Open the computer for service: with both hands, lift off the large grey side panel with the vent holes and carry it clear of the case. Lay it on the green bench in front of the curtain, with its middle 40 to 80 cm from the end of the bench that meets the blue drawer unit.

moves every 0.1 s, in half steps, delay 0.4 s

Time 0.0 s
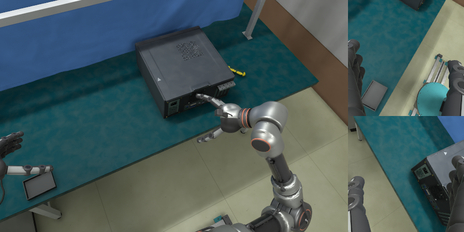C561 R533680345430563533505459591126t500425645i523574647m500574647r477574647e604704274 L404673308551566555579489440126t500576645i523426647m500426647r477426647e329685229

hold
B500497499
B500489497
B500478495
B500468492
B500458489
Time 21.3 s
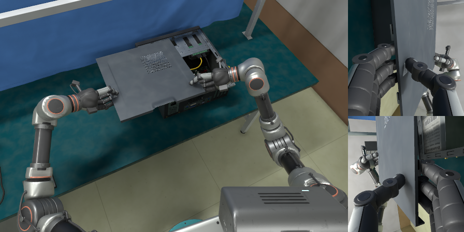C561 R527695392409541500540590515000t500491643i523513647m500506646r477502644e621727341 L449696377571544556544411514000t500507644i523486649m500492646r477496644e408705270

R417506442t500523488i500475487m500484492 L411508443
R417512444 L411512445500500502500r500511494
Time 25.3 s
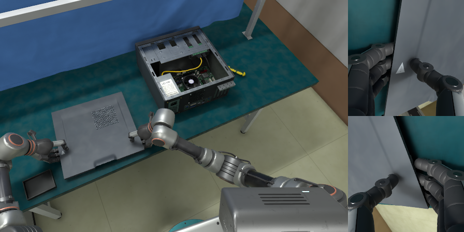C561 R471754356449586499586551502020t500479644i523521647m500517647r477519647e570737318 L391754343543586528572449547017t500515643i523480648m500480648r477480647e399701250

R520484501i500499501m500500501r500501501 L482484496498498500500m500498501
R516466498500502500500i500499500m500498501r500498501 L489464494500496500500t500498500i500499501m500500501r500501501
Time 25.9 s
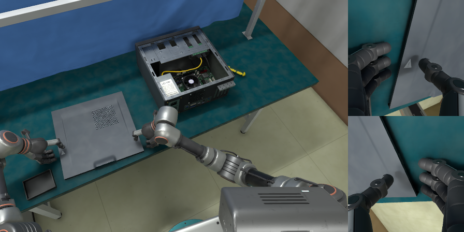C561 R477751356454589500589546500039t500472645i523527647m500528647r477530646e571737320 L385752341538589525574454550041t500529645i523470645m500469646r477470645e399698252

R505434497500496500500r500499500 L505426480505492493500m500501500
R505450497500496500500 L504446482505492493500
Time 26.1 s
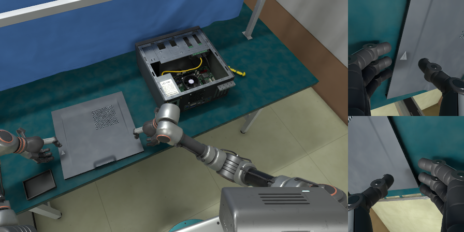C561 R478744356454589500589546500037t500472645i523526647m500527647r477528646e570736320 L385744340538588527572453551039t500528645i523471646m500471646r477472646e397696250

R502474498 L503472490
L500492498
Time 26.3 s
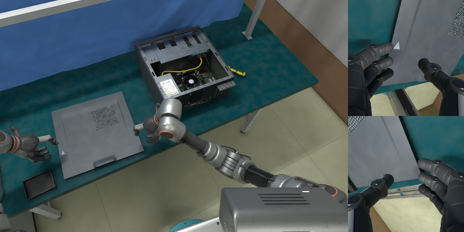C561 R479737356453588500588547501037t500472645i523526647m500526647r477527646e569733323 L385737339539588529570452553037t500528645i523473646m500473646r477473646e395692246

hold
hold
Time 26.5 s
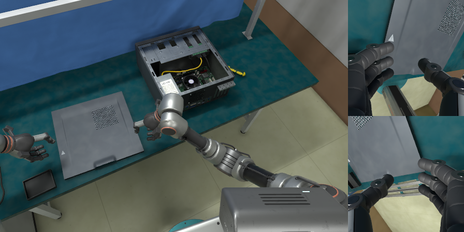C561 R480728355453588499588547503037t500472645i523526647m500526647r477526646e567730325 L386726336540586533566448554037t500528645i523474647m500473646r477474646e394690242

hold
hold
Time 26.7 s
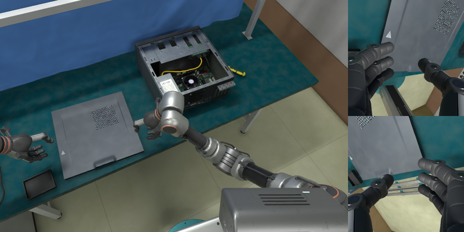C561 R480726355453588499588547503037t500472645i523526647m500526647r477526646e566729325 L386724335540585534565447555037t500528645i523474647m500474646r477474646e394688239

hold
L500502502
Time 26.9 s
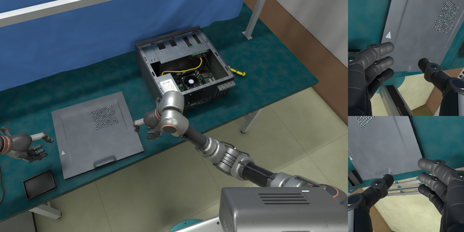C561 R480726355453588499588547503037t500472645i523526647m500526647r477526646e566729325 L386724335541585534565447555037t500528645i523474647m500474646r477474646e394688240

hold
hold
hold
